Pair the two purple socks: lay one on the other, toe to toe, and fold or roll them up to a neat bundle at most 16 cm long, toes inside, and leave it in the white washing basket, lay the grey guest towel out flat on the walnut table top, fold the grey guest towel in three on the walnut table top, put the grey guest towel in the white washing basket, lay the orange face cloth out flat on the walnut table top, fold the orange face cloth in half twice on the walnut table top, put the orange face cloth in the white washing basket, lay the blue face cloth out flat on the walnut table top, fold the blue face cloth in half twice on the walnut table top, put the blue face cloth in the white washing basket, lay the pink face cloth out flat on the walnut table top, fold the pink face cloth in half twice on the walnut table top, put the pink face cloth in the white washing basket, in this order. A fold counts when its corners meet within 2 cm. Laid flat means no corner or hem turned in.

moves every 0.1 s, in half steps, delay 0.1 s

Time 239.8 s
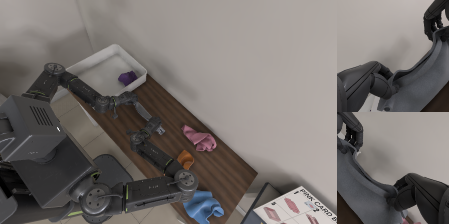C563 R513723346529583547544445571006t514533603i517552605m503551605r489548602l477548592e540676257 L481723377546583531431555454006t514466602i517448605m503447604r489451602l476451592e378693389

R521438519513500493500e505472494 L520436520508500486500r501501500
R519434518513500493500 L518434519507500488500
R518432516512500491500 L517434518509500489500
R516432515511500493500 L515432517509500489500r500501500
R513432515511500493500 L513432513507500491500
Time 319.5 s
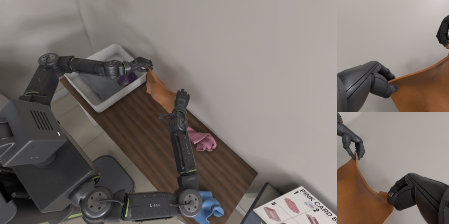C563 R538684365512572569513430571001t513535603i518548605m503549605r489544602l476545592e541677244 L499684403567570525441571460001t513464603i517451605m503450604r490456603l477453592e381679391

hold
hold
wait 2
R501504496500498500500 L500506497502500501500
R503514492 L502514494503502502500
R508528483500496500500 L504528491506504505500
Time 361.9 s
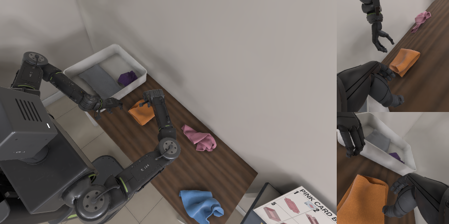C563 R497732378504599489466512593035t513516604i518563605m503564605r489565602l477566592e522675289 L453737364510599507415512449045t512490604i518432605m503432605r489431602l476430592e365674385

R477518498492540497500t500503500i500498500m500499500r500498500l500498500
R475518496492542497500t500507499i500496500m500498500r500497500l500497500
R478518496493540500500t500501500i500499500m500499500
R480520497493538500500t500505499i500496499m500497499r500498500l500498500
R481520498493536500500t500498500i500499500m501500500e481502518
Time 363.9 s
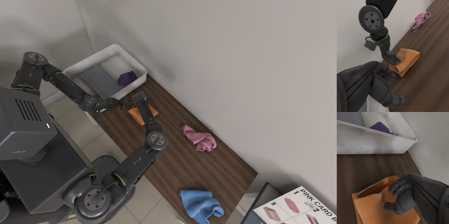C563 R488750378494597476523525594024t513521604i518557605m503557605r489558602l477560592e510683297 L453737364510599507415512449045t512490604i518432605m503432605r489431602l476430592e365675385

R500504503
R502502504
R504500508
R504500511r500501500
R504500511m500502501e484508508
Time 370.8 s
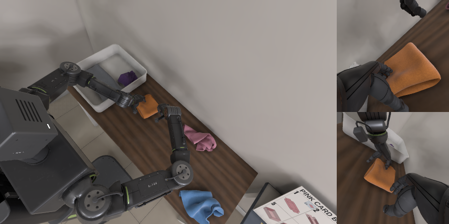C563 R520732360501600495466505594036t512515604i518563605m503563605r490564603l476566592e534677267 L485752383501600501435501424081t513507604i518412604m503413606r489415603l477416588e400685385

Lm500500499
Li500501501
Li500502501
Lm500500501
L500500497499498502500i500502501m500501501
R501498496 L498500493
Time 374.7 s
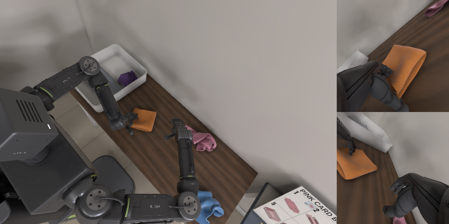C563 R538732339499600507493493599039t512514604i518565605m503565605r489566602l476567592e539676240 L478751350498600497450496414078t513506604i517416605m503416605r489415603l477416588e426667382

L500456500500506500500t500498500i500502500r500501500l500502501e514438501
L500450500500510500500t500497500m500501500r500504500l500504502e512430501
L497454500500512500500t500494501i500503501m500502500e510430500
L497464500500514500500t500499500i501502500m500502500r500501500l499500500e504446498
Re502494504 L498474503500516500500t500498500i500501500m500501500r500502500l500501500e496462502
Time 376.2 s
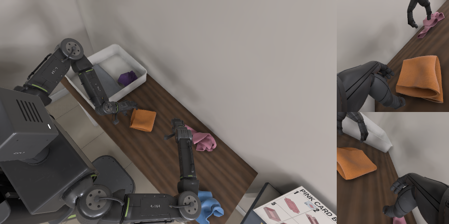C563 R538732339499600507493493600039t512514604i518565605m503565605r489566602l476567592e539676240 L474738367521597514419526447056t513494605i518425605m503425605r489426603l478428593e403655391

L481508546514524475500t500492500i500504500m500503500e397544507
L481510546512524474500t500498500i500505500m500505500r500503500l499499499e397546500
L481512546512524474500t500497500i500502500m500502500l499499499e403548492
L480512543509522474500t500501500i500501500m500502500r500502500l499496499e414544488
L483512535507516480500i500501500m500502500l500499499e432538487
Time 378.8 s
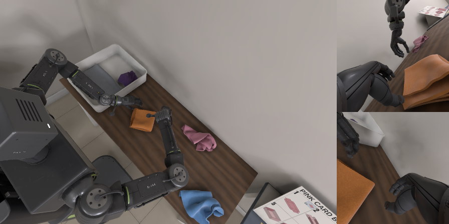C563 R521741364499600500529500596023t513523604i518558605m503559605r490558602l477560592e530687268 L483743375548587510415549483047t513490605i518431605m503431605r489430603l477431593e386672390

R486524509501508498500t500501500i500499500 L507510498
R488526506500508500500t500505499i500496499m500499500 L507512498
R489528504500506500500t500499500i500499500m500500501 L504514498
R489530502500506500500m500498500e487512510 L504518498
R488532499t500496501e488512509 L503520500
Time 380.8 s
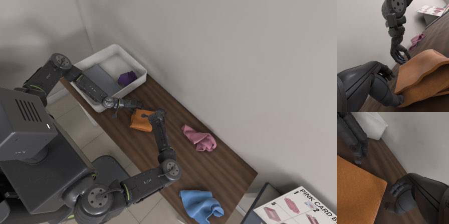C563 R517752365500600500536500593022t513522605i518556605m503557605r490558602l477560592e525692271 L485750375548587510415549483047t513490604i518431605m503431605r489430603l478431593e389677389

Ll499497498
Ll499497498
Ll499497498
R497500498 Lt501504500l499497498
R494500498 Ll499497498
R490500500 Lt501505500l499497498
R489498502 Ll499497498
R487498500 Ll499497498
R487498500 Ll499497498
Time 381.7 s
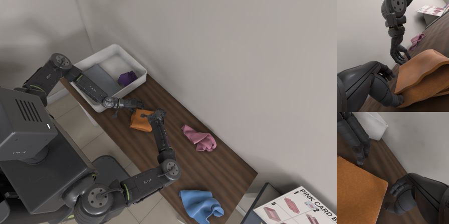C563 R516753366500600500536500593022t513522605i518556605m503557605r490558602l477560592e525693271 L485750375548587510415549483047t513490604i518431605m503431605r489430603l477431593e389677389

R486498502 Ll500497498
R486498502
R486498502 Ll499497498
R489498502 Ll499497498
R493498500
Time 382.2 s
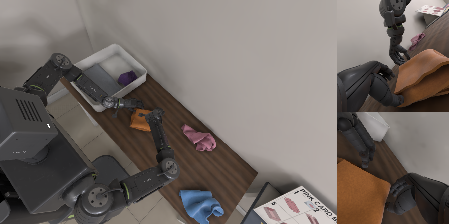C563 R513752366500600500536500593022t513522605i518556605m503557605r490558602l477560592e524693272 L485750375548587510415549483047t513491604i518431605m503431605r489430603l478431593e389677389

R496500499 Ll499497498
R497500498 Lt500505500l499497498
Ll499497498
Ll499497498
Lt501506500l499497498
Ll499497498
Ll499497498
R498496499 Ll499497498
R496492499 Ll499497498
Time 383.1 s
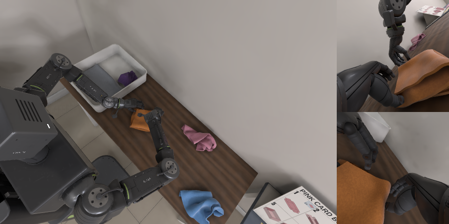C563 R512752366500600500536500593022t513522605i518556605m503557605r490558602l477560592e523694272 L485750375548587510415549483048t513491604i518431605m503431605r489430603l478431593e389677389

R493490500 Ll499497498
R493490500 Ll499497498
R492492501 Ll499497498
R489494502 Ll499497498
R487496500 Ll499497498
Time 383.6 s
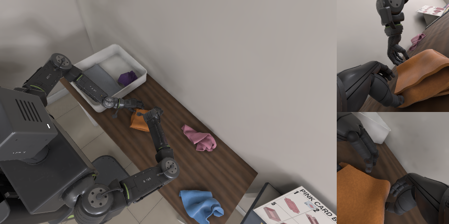C563 R510751367500600500536500593022t513522605i518556605m503557605r490558602l477560592e523693273 L485750375548587510415549483048t513491604i518431605m503431605r489430603l477431593e389677389

R487498500 Ll499497498
R487500500 Ll500497498
R487502500
R490502500 Lt500506500
R493502500
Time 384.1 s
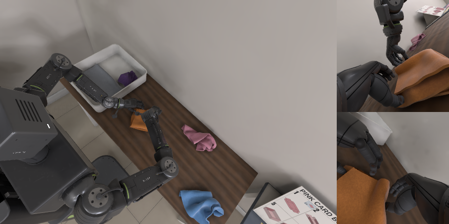C563 R508751367500600500536500593022t513522605i518556605m503557605r490558602l477560592e522694274 L485750375548587510415549483048t513491604i518431605m503431605r489430603l478431593e389677389

hold
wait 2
Ll499497499
L498502499500504500500
L500502497500508500500
L498502496500516503500t500499500i500501500m500501500r500505500l499499498e502494501
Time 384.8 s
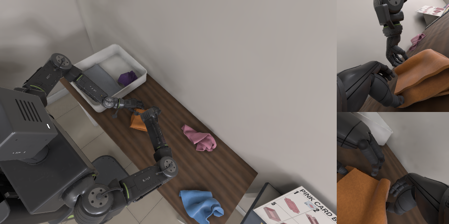C563 R508751367500600500536500593022t513522605i518556605m503557605r490558602l477560592e522694274 L485750375548587509414549485048t513491604i518431605m503431605r489430603l478431593e388677389

Rt500501500 L499504494499526504500t500493500i500504500m500502500r500506500l499503498
L499504494500530510500t500499500i500501500m500501500r500503500l499499499
L501504496499528514500m500501500r500498500l500498500
L505504494500522520500t500502500i500499500m500501500
L506506492500518530500
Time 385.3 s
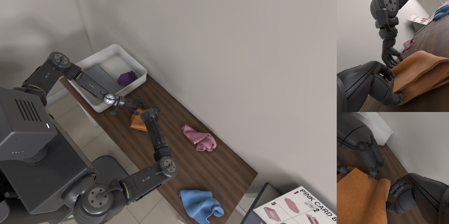C563 R508751367500600500536500593021t513522604i518556605m503557605r490558602l477560592e522694274 L485751374542591499409542502041t513486604i518432605m503432605r489433603l477430592e389674390

L508506493501512536500i500501500m500501500r500500499l500501500
Rt500499500 L505506496502508537500t501503500
L503504500504504528500t501504501r500501500
L500502500502502517500
Lt501505501
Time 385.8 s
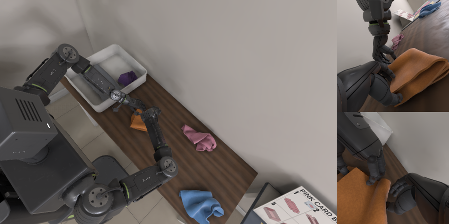C563 R508751367499600500536500593022t513522604i518556605m503557605r490558602l477560592e522694274 L485752373521598498403521508040t512486604i518433605m503433605r489433602l477431592e404660391

L498502499t501505500
Rt499500500 Lt501504500i500501500m500501500l500501500
Li500502500
Lt500499500r500505500l500503500
L497502498t500492499i500504499m500502499r500506500l500505500
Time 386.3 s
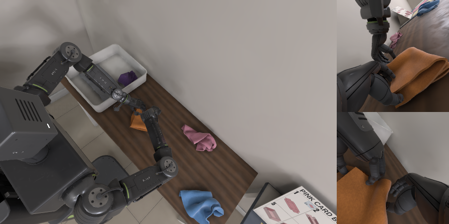C563 R508751367500600500536500593022t512522604i518556605m503557605r490558602l477560592e522694274 L485752373519598498402519508041t513487605i518434605m503434605r489434602l477433592e405659391

L496502499501500498500t501486498i500507499m500504499
Rt500499500 L494500498501500496500t501485497i500508499m500505499r500503500l500504500
Rt501499500 L494500498500498493500t501488498i500507500m500505500r500503500l500504500
L494500498499498492500t501491498i500507499m500505500r500504500l500504500
Rt501500500 L493500500499498492500m500504500r500504500l500504500
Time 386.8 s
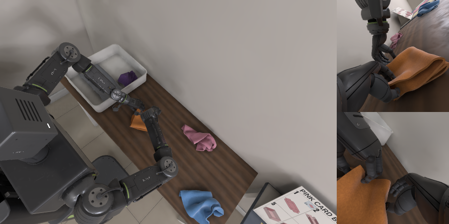C563 R508751367500600500536500593023t513521604i518556605m503557605r490558602l477560592e522694274 L484752373522598498403522507018t513471602i518442605m503440605r489441602l477440592e402661391

L493500500500498493500t500498500m500504500r500505500l500504500
Lt500502501i500502500m500502500l500504500
Lt499504501
Lt499504501i500501500r500502500l500502499
Lt499504501
Lt500504501i500500501l500501500
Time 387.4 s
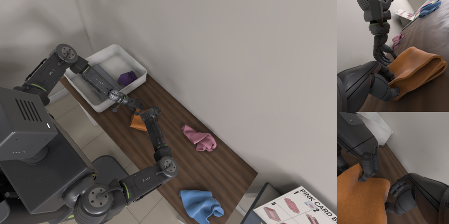C563 R508751367500600500536500593023t513521604i518556605m503557605r490558602l477560592e522694274 L483752373525597499403525507018t513474603i518444605m503442605r489448602l477446592e399663391

hold
Li500499500
hold
R501498498 L500498497499500502500t500503501i500499500m500501500
R504498498 L502498497501500506500t499505501i500498500m500500501r500497500l500497500
R511498496 L505496496500500513500i500499500r500495500l500495500
R518498493 L508494496502500521500r500495500l500495500
R523498493 L507492498502500527500t500500501r500501500l500501500
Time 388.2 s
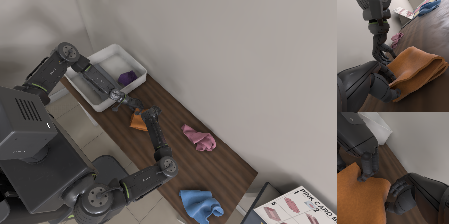C563 R509751367500600500536500593023t513521604i518556605m503557605r490558602l477560592e523694273 L484752373519598498402519507022t513477604i518443605m503442606r489443602l477442592e405658391

R526498492 L507492500504500528500t501493499i500502500m500502499r500504500l500504500e578438479
R529496492 L506492499502500524500t501487497i500505499m500504499e556456482
R529494492 L504494498502500517500t501486496i500507499m500505499r500503500l500503500e531476489
R527488491 L502496497m500504499r500502500
R526480489501498498500e516482489 L501496498t500496499r500503500l500502500
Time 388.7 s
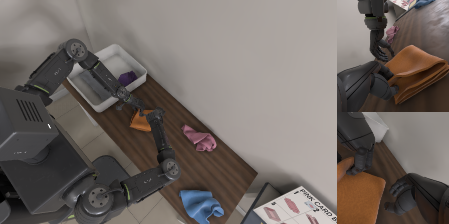C563 R516750365500600500536500593023t513521604i518556605m503557605r490558602l477560592e525693271 L485751373503600500400503507007t513466602i518448604m503447604r489448602l477447592e415650388

R527472488501494498500 Lt500497499r500501500
R525464487500492500500 Lt500502501i500501500m500501500r500499500l500499500
R521466488 Lt499507502i500498501m500499501r500496500l500496500
R517472490500496500500 Lt499509502r500496500
R509480494500496500500 Lt499508502
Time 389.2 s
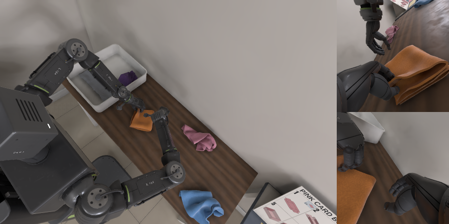C563 R521744363500600500532500595023t513521604i518556605m503557605r490558602l477560592e529688268 L485751373503600500400503507014t513473604i518447605m503446605r489446602l477444592e416649388

Lt500504501i500498500
Lt500501500
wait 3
L501498498
L501496498500500497500t500498500i500501500m500501500r500502500l500501500
L501492498t500496499r500506500l500505500
L498490499499500494500t500498500m500502500r500503500l500503500
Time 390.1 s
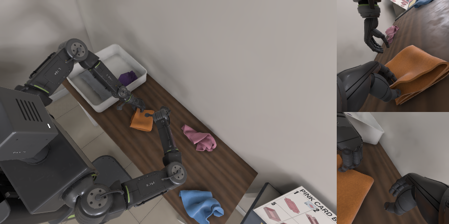C563 R522743363500600500531500595023t513521604i518556605m503557605r490558602l477560592e530687267 L485750373504600500400504507016t513475604i518446605m503446605r489446602l477444592e415649388

R500498497 L500488500t500498500m500501500r500504500l500504500
L501490498499500494500t501493498i500503499m500502499
L501492498499500494500t501487496i500506498m500504498l500503500
L501494498499500494500t501487496i500507499r500501500
L501494498501500496500t501491497i499505499
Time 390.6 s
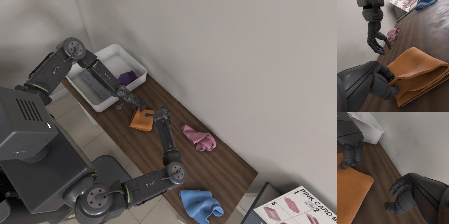C563 R522743363500600500531500595023t513521604i518556605m503557605r490558602l477560592e530687267 L486748373508600499401508507006t513467603i518449604m503449604r489451602l476450592e412650389

L501496498501500496500t501491497i499505499m500503500r500501500
L500496497i500506498r500502500l500501500
L500496497i500506498m500504499
Lt501490496r500502500l500502500
hold
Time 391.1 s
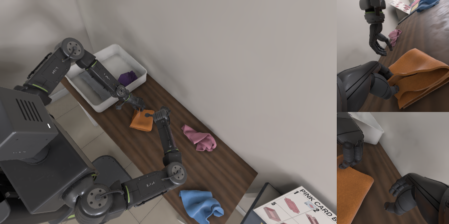C563 R522743363500600500531500595023t513521604i518556605m503557605r490558602l477560592e530687267 L486748373510600500401510507005t513467603i518449605m503450605r489453603l476451592e411651389

hold
L498498499
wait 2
L496498499499500494500
L493498500498498489500
L488500499499496482500
L483500500498494473500
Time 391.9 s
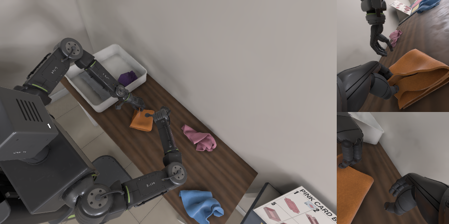C563 R522743363500600500531500595023t513521604i518556605m503557605r490558602l477560592e530687267 L486747373514599499401514506005t513467603i517449605m503450605r489454602l476453592e405655391

L483504500498494466500
L483506502499492462500i500507498
L484510505500492467500
L484510505501492476500
L488506503501494486500m501504499
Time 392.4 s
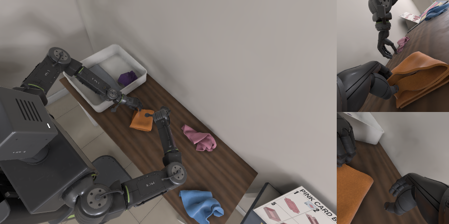C563 R522743363500600500531500595023t513521604i518556605m503557605r490558602l477560592e530687267 L483749374538593500407538501005t513466602i518449605m503450605r489454602l476453592e385675389

L491502498
L494500498500498497500
L494500498t501491497
L494500498500498500500t501495498i499505498m500503498r500498500l500498500e499496502
L492498497t500503501i500501500m500500499r500495500l500495500e500494503
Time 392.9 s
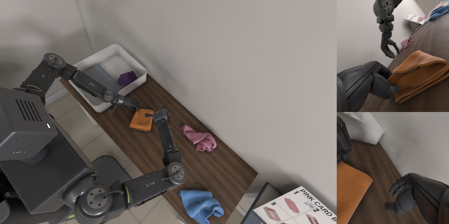C563 R522743363500600500531500595023t513521604i518556605m503557605r490558602l477560592e530687267 L481749374541591501409541499005t513466603i518449605m504449605r489454602l476452592e382677388

L492498497t500510502i500496500m500495500r500490500l500491500e499496502
L491498498i500497500m500497500r500493500l500494500e496500499
L491500498t500513501i500492500m500492500r500492500l500493500e496500499
L490500500t500504500i500498500m500498500r500498500l501497500
L492498501500498500500t500506500i500494500m500494500r500494500l501493500
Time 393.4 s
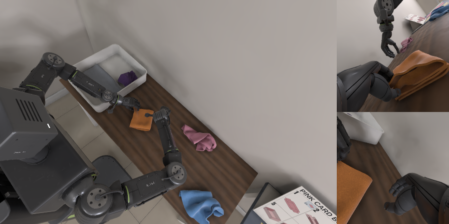C563 R522743363500600500531500595023t513521604i518556605m503557605r490558602l477560592e530687267 L479749374540591501409540498025t513480605i518442605m504442605r489443602l477442592e381677388

L492498501t500501500i500498500m500498500r500497500l500496500
L490498500500496500500t500506500i500494500m500494500r500493500l500493500
L488496499501496498500t500502500i500498500m500498500r500498500l500498500
L486486502501492496500t500505500i500495500m500495500r500495500l500495500
L482474504501488496500t500502500i500498500m500498500r500498500l500498500
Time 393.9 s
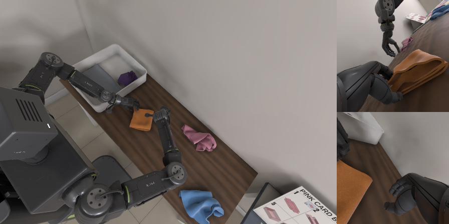C563 R522743363500600500531500595023t513521604i518556605m503557605r490558602l477560592e530687267 L477749375541591502409541496035t513484605i518437605m504437605r489437603l477435592e378676388

L480464507500484493500t500504500i500496500m500496500r500496500l500496500
L480460507502482491500t500502500i500498500m500498500r500498500l500498500
L484464505502486491500t500503500i500498500m500497500r500497500l500498499
L488474503500490493500
Li500499500l500499500
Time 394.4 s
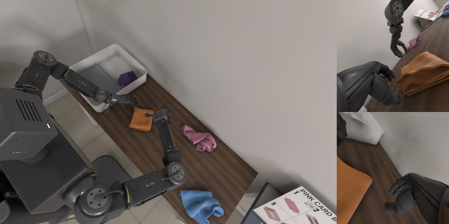C563 R522743363500600500531500595023t513521604i518556605m503557605r490558602l477560592e530687267 L473741377546589508413546486043t512488605i518433605m504432605r489432603l477431591e372674387

hold
L500498497
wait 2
L500498497
hold
L502498497
hold
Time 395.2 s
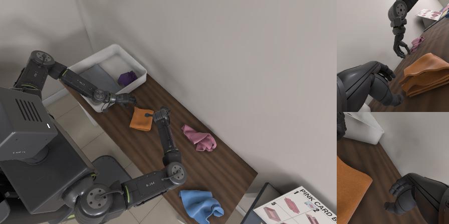C563 R522743363500600500531500595023t513521604i518556605m503557605r490558602l477560592e530687267 L473741377546588508413547485044t512489605i518433605m504432605r489432603l477430592e371674387

hold
hold
L502498494500504503500t500501500i500499500l500499500
L506498489500510507500t500502500i500498500m500498500r500498500l500498500
L514498485500520513500
L517498480500528517500t500502500i500498500m500498500l500498500
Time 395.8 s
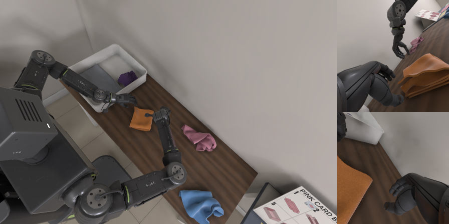C563 R522743363500600500531500595023t513521604i518556605m503557605r490558602l477560592e530687267 L474741376544589506411545488046t512490605i518431605m504431605r489431603l477429592e373672388

L518496479500532520500
L516496482500530520500r500499500
L511498486500524520500t500501500
L504500491501518518500
L499510494502512517500
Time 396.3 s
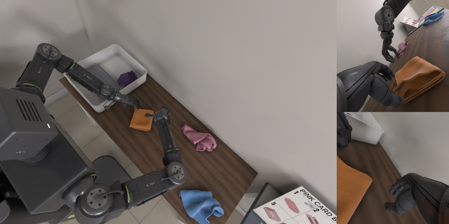C563 R522743363500600500531500595023t513521604i518556605m503557605r490558602l477560592e530687267 L477741372530595498405530509049t512492605i518430605m504430605r489429603l477427592e384662392

L496520499501508516500
L493530502502506514500
L490532503502504511500
L489528502503502510500
L489524502501500508500
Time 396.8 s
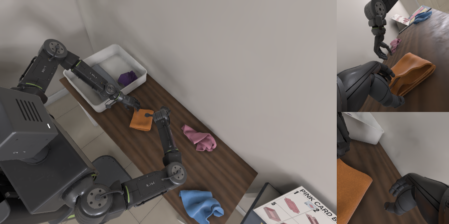C563 R522743363500600500531500595023t513521604i518556605m503557605r490558602l477560592e530687267 L476747372521598497403521514049t512492605i518430605m504430605r489429603l477427592e390660392

L489520502501500508500
L489520502501500508500
L490518500501500508500
L491518498502500511500
L493514500502500511500
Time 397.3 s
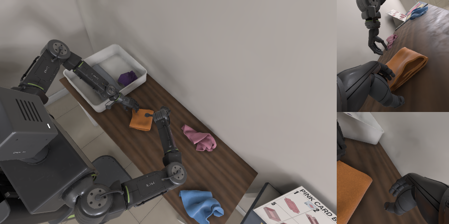C563 R522743363500600500531500595023t513521604i518556605m503557605r490558602l477560592e530687267 L473751373515599498402515514050t512492605i518429605m504430605r489429603l477427592e394659392

L496510499503500510500
hold
L497504500m499500500
Li499502501
Lm499501500
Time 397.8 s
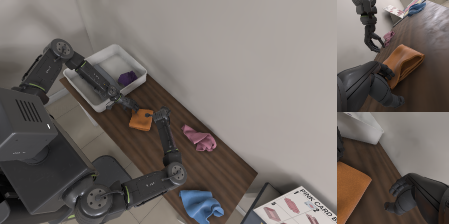C563 R522743363500600500531500595023t513521604i518556605m503557605r490558602l477560592e530687267 L473752373510599499402511514051t512492605i518428606m503428605r489429602l477427592e396657392

hold
Lr500500499
Li500503500
Lm500502500
Li500503499
hold
Lr500500501
Li499503500
L497496498m499502501
L497490498500498500500
L497478498500498497500
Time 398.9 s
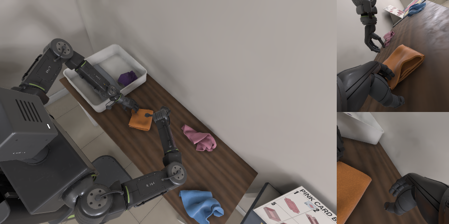C563 R522743363500600500531500595023t513521604i518556605m503557605r490558602l477560592e530687267 L473752373510599499402511514050t512492605i517429605m503430606r489429602l477427592e396656392

L498466496499496494500i500503500m500501500
L498462496499494492500e479486502
L497464498498492489500i501500501e469494501
L497468500498488483500i501498501m501499500e460512500
L498472503497486480500t500499500i501499500m501500500r500501500l500501500e448526499
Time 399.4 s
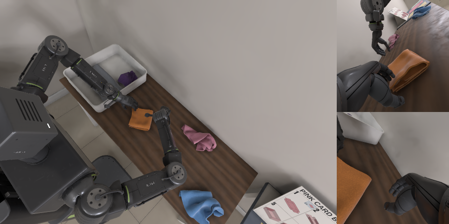C563 R522743363500600500531500595023t513521604i518556605m503557605r490558602l477560592e530687267 L472745373518598499402518509049t512492605i518431606m503430606r489429603l477427592e390655392

L497476508500480477500e438540496
L496478512499476474500i500499500l500501500
L496482515502474471500t500499500i499500500
L497488518502472471500r500501500l500501500
L498492513502476477500t501495500i500503500m500502500
